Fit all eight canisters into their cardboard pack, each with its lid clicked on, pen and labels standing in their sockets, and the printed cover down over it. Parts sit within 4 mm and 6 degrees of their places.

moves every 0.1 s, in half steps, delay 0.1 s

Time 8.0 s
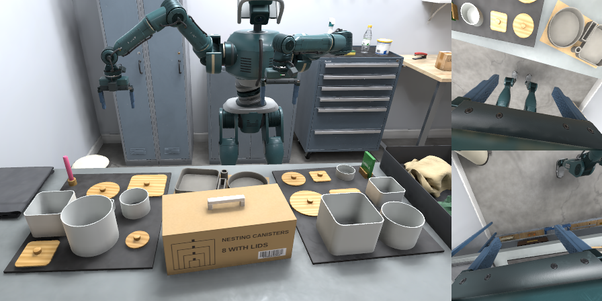C529 R387626566501600500600499508110e449533583 L551607530500600500400500491110e613559571

hold
R500490497506498500500
R500474494514496500500
R502456490523496500500
R504444487533494502500
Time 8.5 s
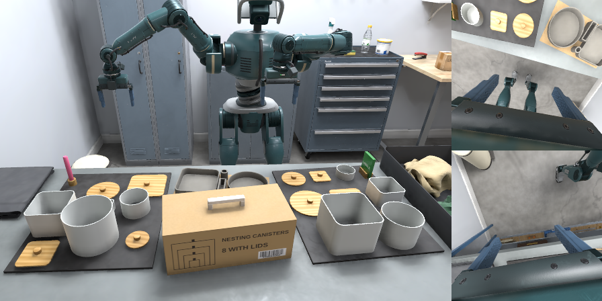C529 R387621565501600509599498510110e452535580 L550607530500600500400500491110e613559571

R507440490537494503500
R510442493538496505500
R508446500538498508500e523524472
R507450504537498509500
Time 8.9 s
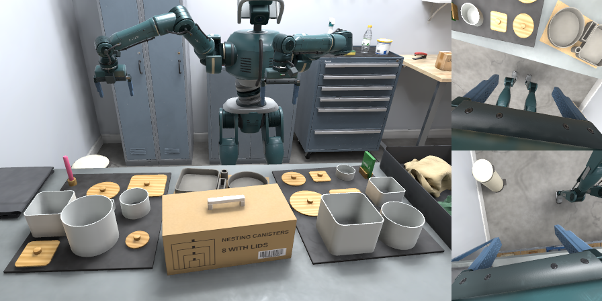C529 R389608564496593536599499513110e458541573 L551606530500600500400500491110e613559571

R504450507538498510500
R503452511538498510500
R503452514537498512500
R501452518537498512500
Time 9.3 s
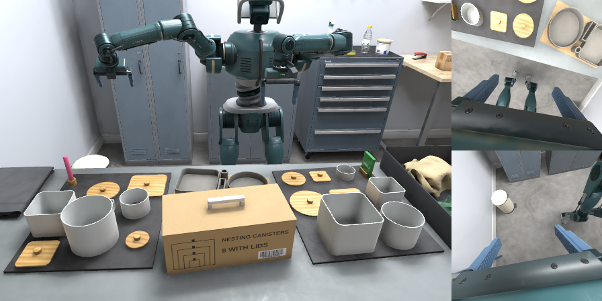C529 R389598566488579560599503515110e462546567 L550607530500600500400500491110e613559571

R501452518537496512500
R500448520537496512500e514520486
R500446520537496512500e514516489
R501442518537496512500e516518487
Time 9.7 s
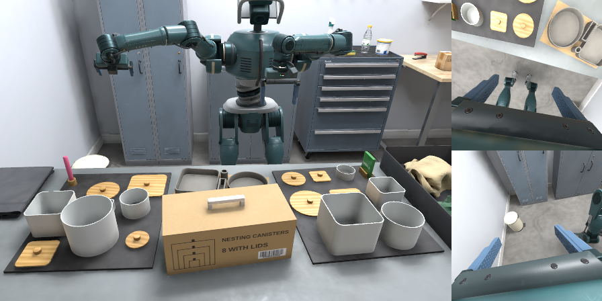C529 R389586570480559578598507519110e465551564 L551607530500600500400500491110e613559571

R505438517537496512500e519518487
R510432516539498512500e521516490
R517428514538498510500
R522424512538498510500
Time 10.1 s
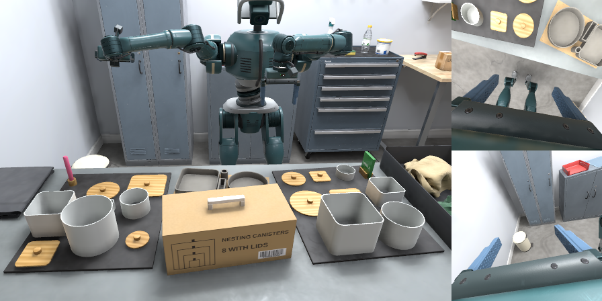C529 R391572573475533591597510524110e470554562 L550606530500600500400500491110e613559571

R531422509538502510500
R541420505538504510500e534510492
R551418503537506509500e540506495
R562416504537510509500e542508495
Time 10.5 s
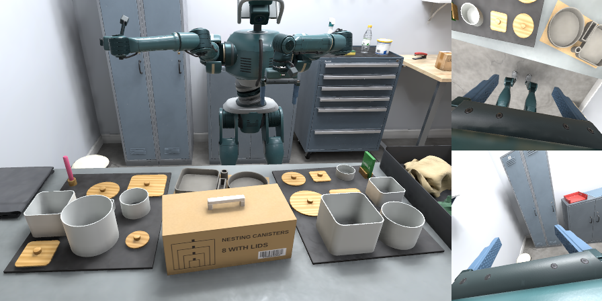C529 R400555575475506597597510524110e478556560 L550607530500600500400500491110e613559571

R572418502535514510500e544510496
R583422502532518510500e547512496
R593430504528524512500e548534492
R600438505522528512500e544554488
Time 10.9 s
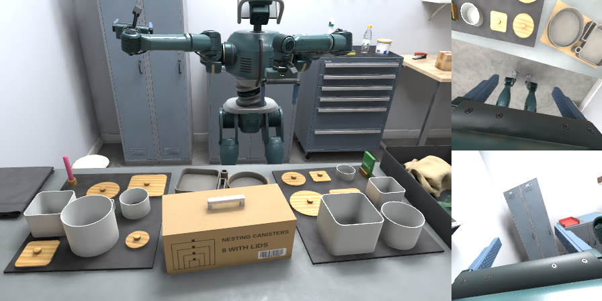C529 R417538576489481598598512514110e488560559 L551606530500600500400500491110e613559571

R605450507518532513500e534566486
R606462508514534514500e526568489
R606476508508536514500e516568490
R603486508503536514500e507570493
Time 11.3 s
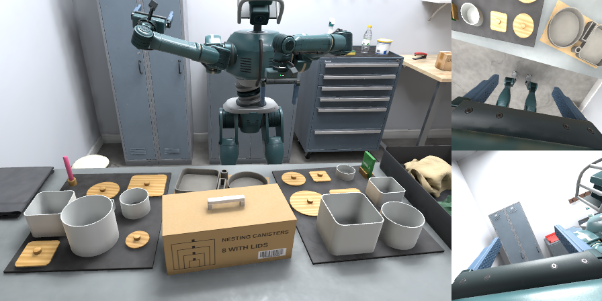C529 R440529577514472595597522492110e494574557 L551607530500600500400500491110e613559571

R602498507498536516500e497574494
R599510504496536516500e489572497
R591520501493534515500e476574498
R585530498490534518500e453582501
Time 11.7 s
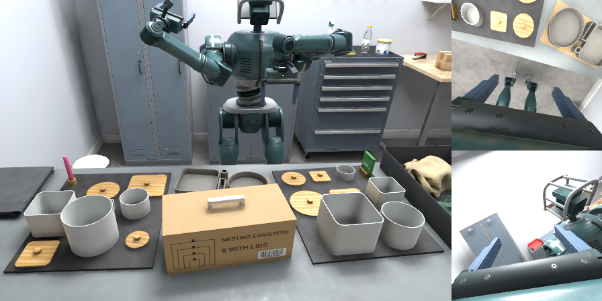C529 R461531578541478589589531467110e492589556 L551607530500600500400500491110e613559571

R576540495487534518500e424594508
R569550491484532518500e404590516
R561558485481530518500e388578526
R554562484480528520500e375562535
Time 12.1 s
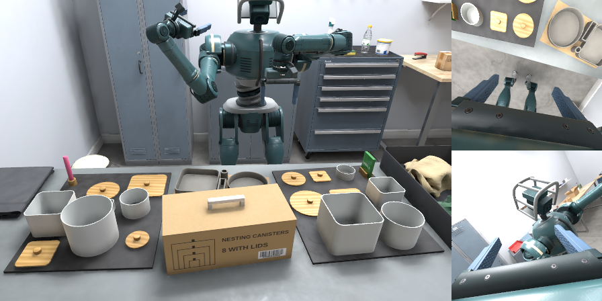C529 R477541576562495579574537444110e474608559 L550606530500600500400500491110e613559571

R547568479479526521500e372546544
R539572474477526520500e375526549
R527576468474526519500e381510555
R520582463474524519500e389498558
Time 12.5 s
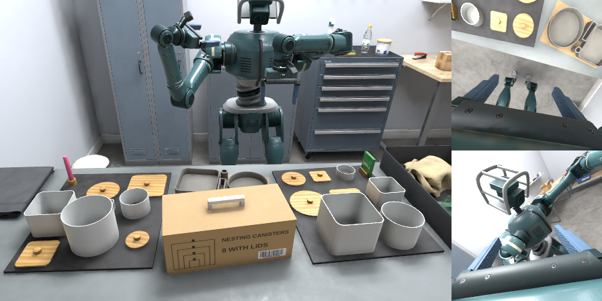C529 R486556571574517565557536426110e449614569 L551606530500600500400500491110e613559571

R510586456474522522500e402488557
R502590451474520522500e417480553
R494590442474518522500e433476546
R487592435473516524500e447474538
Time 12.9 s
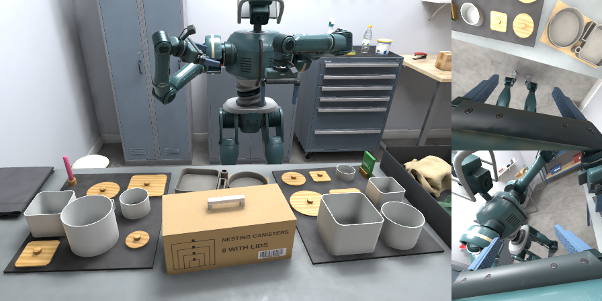C529 R487575561577540550541529413110e431611580 L550606530500600500400500491110e613559571

R480590428473514524500e457468528
R475588423474512525500e464460521
R471586422476510527500e474462514
R467584420477508528500e483460505
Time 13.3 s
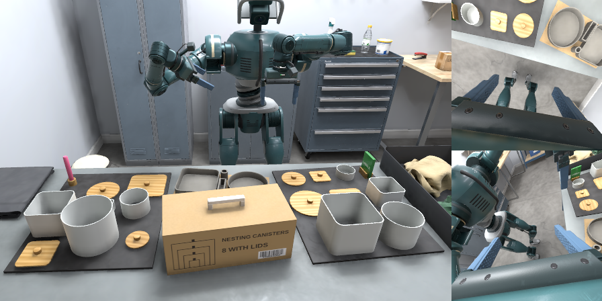C529 R482594545571561534529519406110e423604584 L551606530500600500400500491110e613559571

R460578419478506529500e489458500
R454572419478506532500e497456489
R451562422480504534500e503456486
R449554424480502534500e510464482
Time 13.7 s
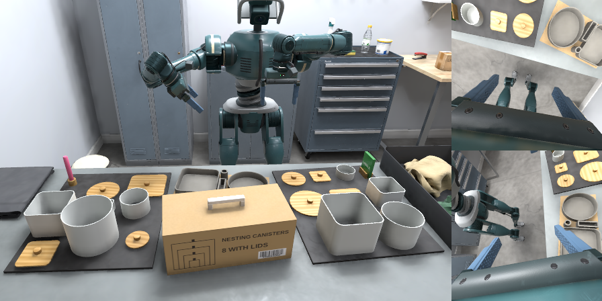C529 R472610528556580522523511403110e423595583 L550607530500600500400500491110e613559571

R444544429481502535500e519476473
R441536431483500537500e523484475
R439526437483500537500e522480473
R437516441485500537500
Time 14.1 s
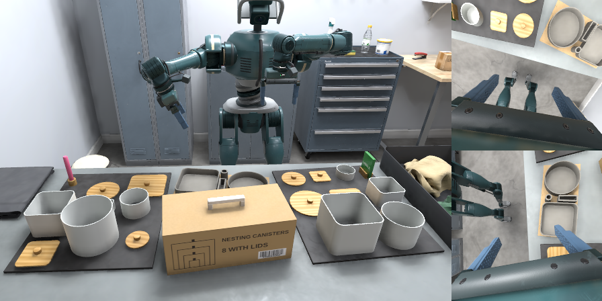C529 R459619514533594511521504402110e427590578 L551606530500600500400500491110e613559571

R434504447485500537500
R433492451487498538500
R438486457488498534500
R451486467490498527500
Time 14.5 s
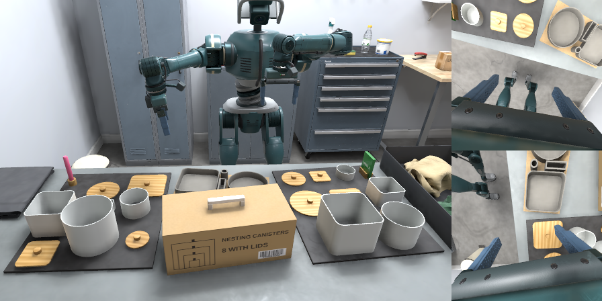C529 R444618503508600503521501402110e431585573 L551607530500600500400500491110e613559571

R472490480494500517500
R489494491
R500498497499500501500
R501500499
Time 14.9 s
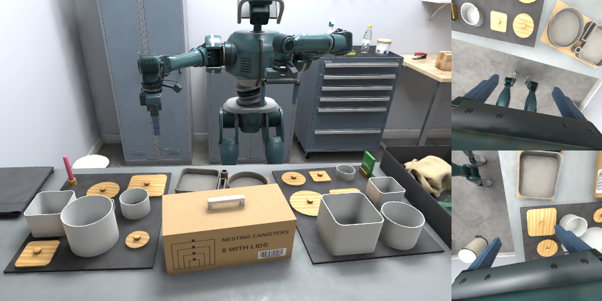C529 R440617501500600500521500402110e432583572 L551607530500600500400500491110e613559571

hold
B503499500
B510496499
B520492499
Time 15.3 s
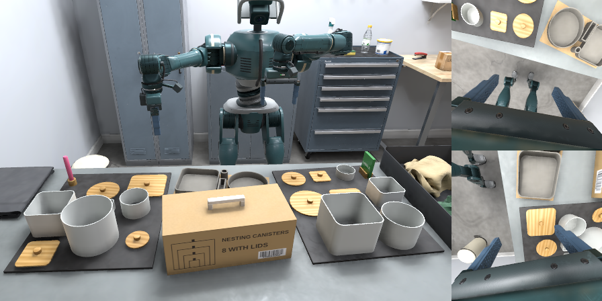C529 R440617500500600500521500402110e432583571 L550606529500600500400500491110e613559569

B530487498
B539483497
B546480497
B553478497
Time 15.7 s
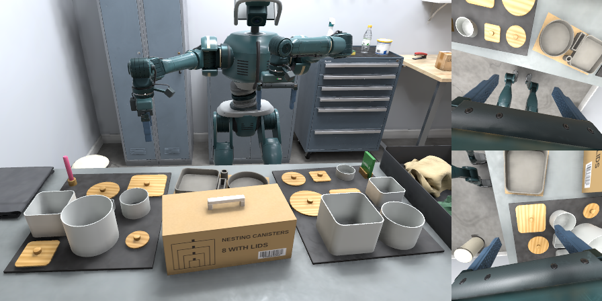C529 R433617484500600500520500402110e426583556 L544606513500600500400500492110e607559552

B558476496
B561475496
B563474496
B562474496
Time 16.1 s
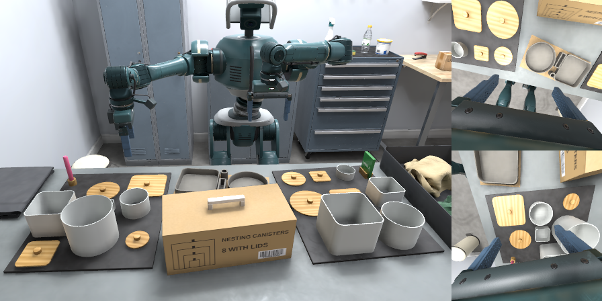C529 R423617459500600500519500402110e416583530 L533606486500600500400500493110e597559525

B561474496
B558475496
B553477496
B547480497
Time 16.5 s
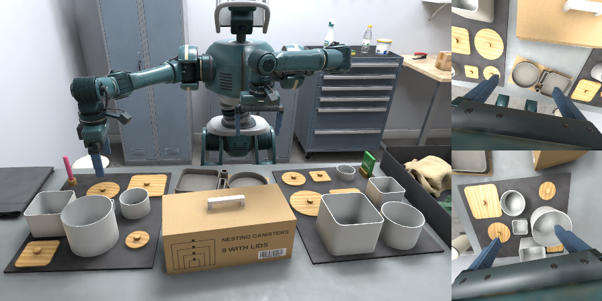C529 R412617434500600500518500402110e406583506 L523607460500600500400500494110e587559499

B540484498
B531487498
B522491498
B512495499
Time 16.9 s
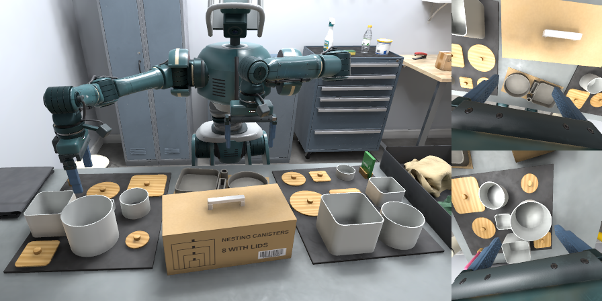C529 R406617420500600500517500401110e400583492 L517607445500600500400500495110e581559483

hold
hold
hold
hold
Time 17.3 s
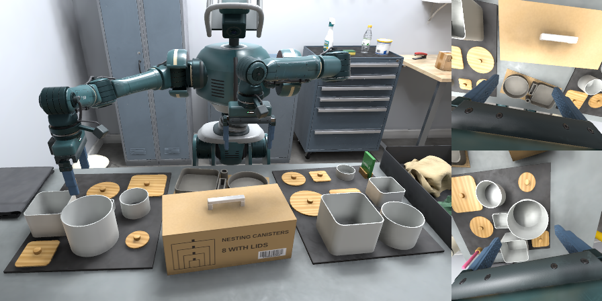C529 R406617420500600500517500401110e400583491 L517606445500600500400500495110e581559483

hold
hold
hold
R500500500500496500476 L511504497500500500478
R499502499500490500500 L526510492
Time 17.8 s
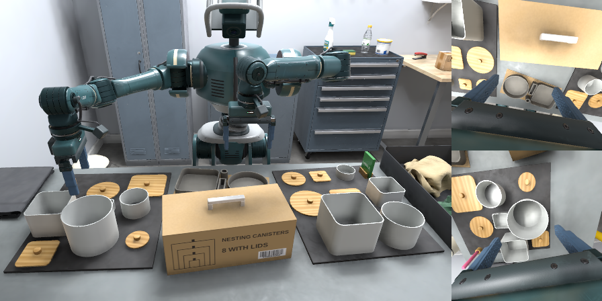C529 R405617419500600500517500401110e400583491 L517607445500600500400500495110e581559483

R500510497500482500500 L551520484500498500500
R500524497500480500500 L571528478
R501554499500486500500 L587532474
R500578500 L591534473500498500500
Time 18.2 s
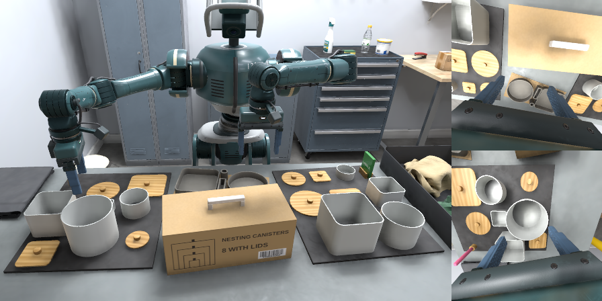C529 R405621419500600500529500404086e399586492 L529611441500600500400500494088e592563484

R499570501 L592534471
R499546501 L592536471500498500500
R500520500 L592534471500498500500
L592536471501498499500e541518519
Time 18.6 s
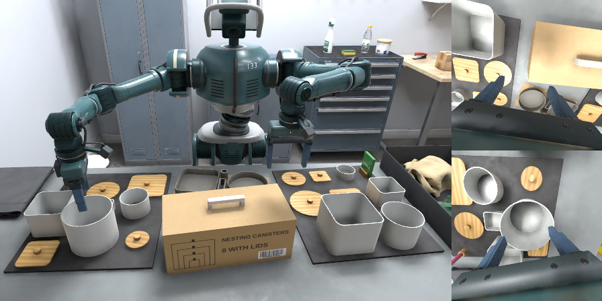C529 R405634419500600500530500405086e398590493 L548619435500600500400500493088e603568488

L592534471e535514519
L592534471499496499500
L592534471
L592534471500498500500
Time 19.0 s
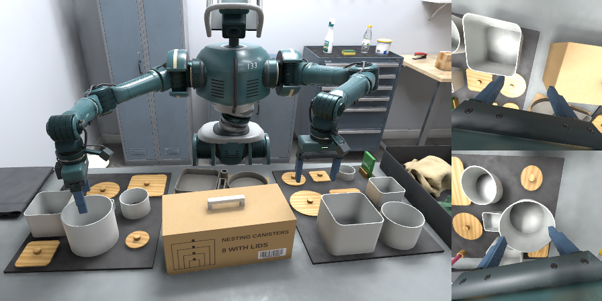C529 R405634419500600500530500405086e398590493 L568626429500600500400500491088e610572492

L588534473500498500500
R500502500 L579530476
L558522482
L537512489
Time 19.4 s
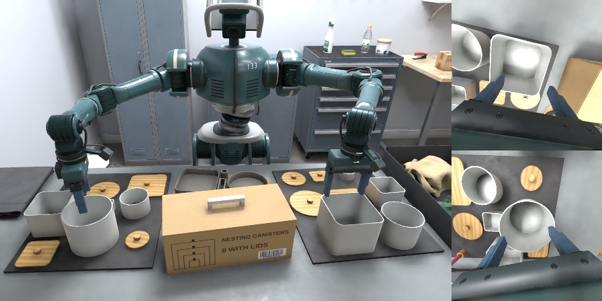C529 R405634419500600500530500405086e398591493 L586633424500600500401500490088e613576494

L514504495
L504502499
hold
hold
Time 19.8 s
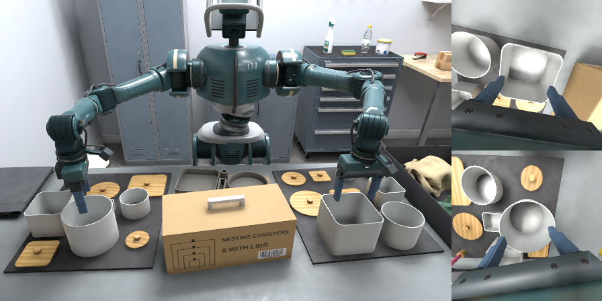C529 R405634419500600500530500405086e398591493 L589634423500600500401500490088e613577494

hold
R500512500 L499512499500498500500
R499526499501500501500 L497526497
R497546500 L496546496500498500500
R499558499 L499556496
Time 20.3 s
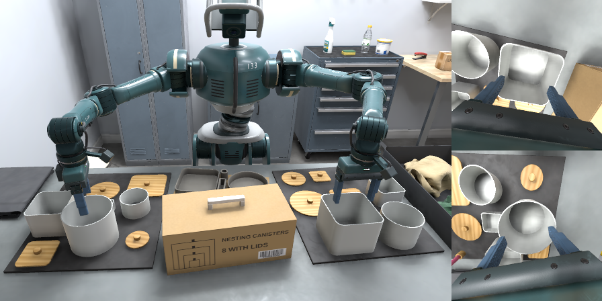C529 R405638419500600500530500405086e399592493 L589638422500600500401500489088e613579493

R499560501 L499560499
R500554500 L500554500
R500542500 L500544500
R500528500 L500530500
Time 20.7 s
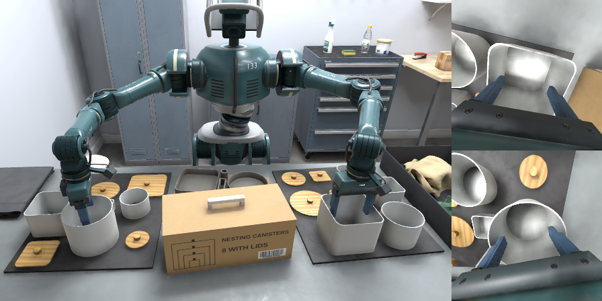C529 R405650419500600501530501405086e399597493 L589650422500600500401500488088e612584492

R500514500 L500514500
hold
hold
hold
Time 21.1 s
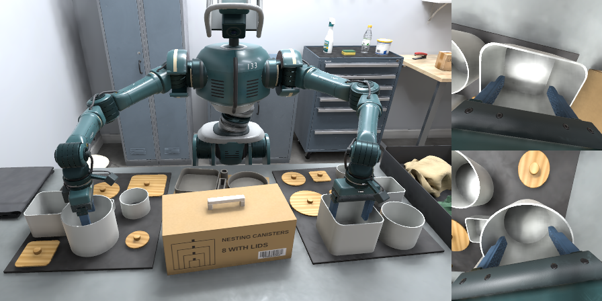C529 R405652419500600500530501405086e399598493 L589653422500600500401500488088e612585492

hold
R500500500500500500515
hold
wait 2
R500492500
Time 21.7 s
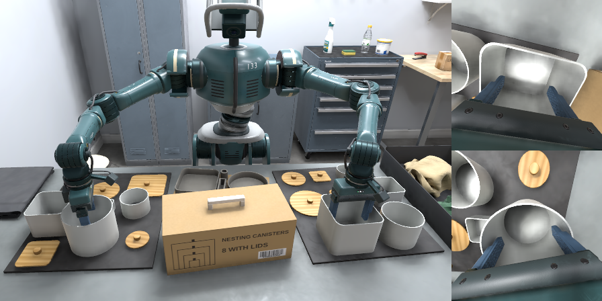C529 R405652419500600500530501405099e399598493 L589653422500600500401500488088e612585492

R500478500
R500450500
R500420500
R504400501
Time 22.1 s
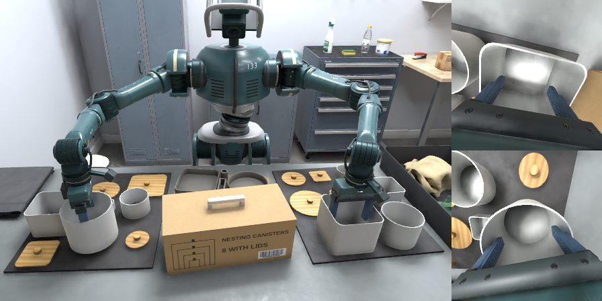C529 R405645419499600500530501405099e399594493 L589653422500600500401500488088e612585492

R513392507500498500500
R530398516500496500500
R549410527500494500500
R569430539500492500500e489476508
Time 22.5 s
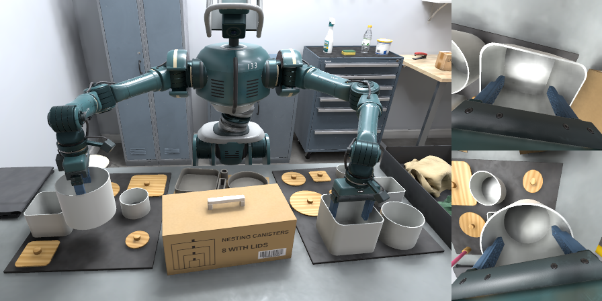C529 R409624421499600500532500405099e398586493 L589653422500600500401500488088e612585492

R584452546500490500500e487470513 Le501500501
R593474552500488500500e489472511
R598490555500486500500e494478506
R598502555501486499500e500486500
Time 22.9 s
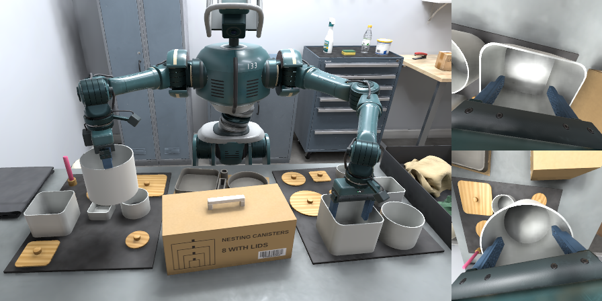C529 R427615432499600500539500408099e395581496 L589652422500600500401500488088e612585492

R601506555501488499500e507494493
R601508555501488499500e513498487
R600508554501488499500 Le500494497
R598508555501486499500
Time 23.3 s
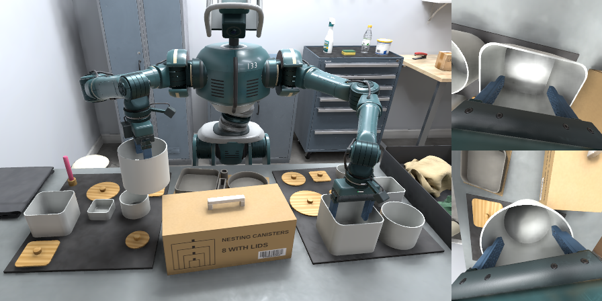C529 R448616443499600500548500412099e398580494 L589653422500600500401500488088e612585492

R598508555501486499500
R598508555500488500500
R598508555500488500500
R597506553501488499500e550486465
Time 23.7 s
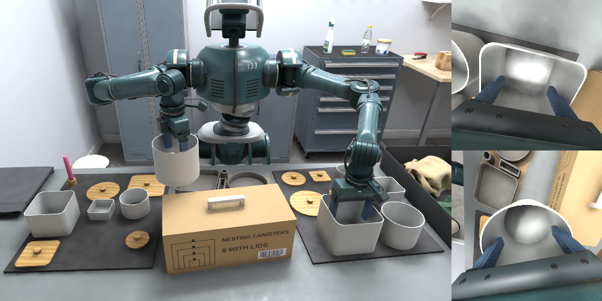C529 R469618455498600499556500417099e406580487 L589653422500600500401500488088e612584492

R597506553501488499500e554472467
R598506555500486500500e565476464
R598508555500486500500
R597512553501488499500
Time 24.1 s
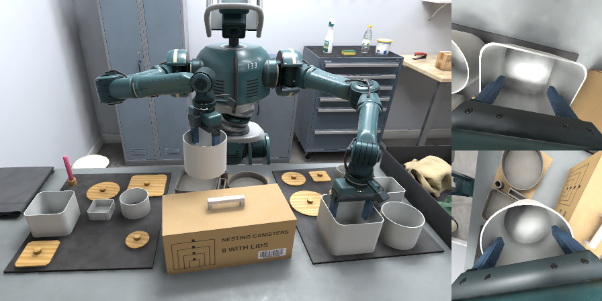C529 R490619467498600500564501423099e420576479 L589652422500600500401500488088e612584492

R596518552501488499500
R593528552499488499500
R588542551499488499500
R574558542500490500500
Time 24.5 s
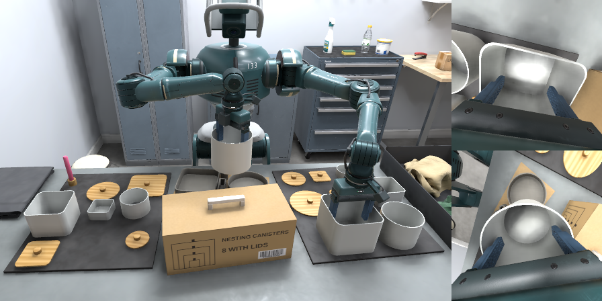C529 R510624478499600499570500429099e438578473 L589653422500600500401500488088e612584492

R558574530501492499500
R535572519
R515556510
R506532503
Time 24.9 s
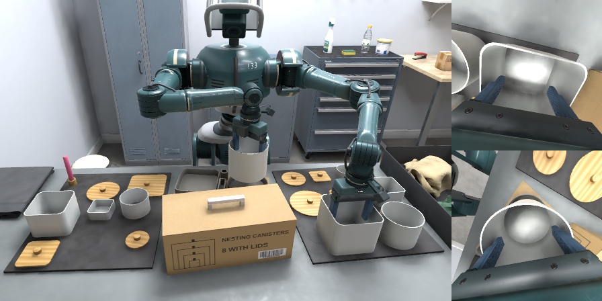C529 R521639484499600500573501432099e447586472 L589653422500600500401500488088e612584492

hold
R500502500
hold
hold
hold
